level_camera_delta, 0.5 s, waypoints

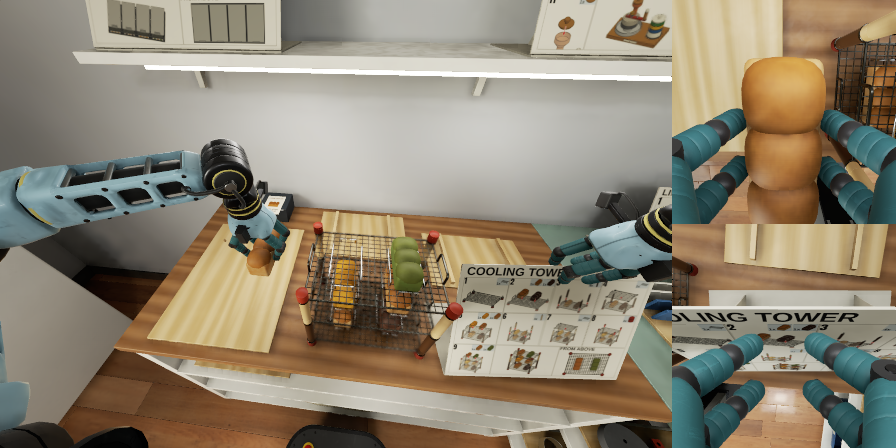R 447 356 244, 1 97 24, 100 0 -1, 26, tips 18 -21 131, 19 21 131, -19 21 131, -19 -22 131. L -161 392 328, 1 99 14, 99 1 -11, 45, tips 18 30 131, 19 -31 131, -19 -31 131, -19 30 131. Base. Head 6 44. Camera 1518, 0 70 72, 100 0 0

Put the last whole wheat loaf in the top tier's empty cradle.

R501500500500500500500t500500500i500500500m500500500r500500500 L655417483500500499485t500499500i500503499m500503500r500497499 B500500500 E500500
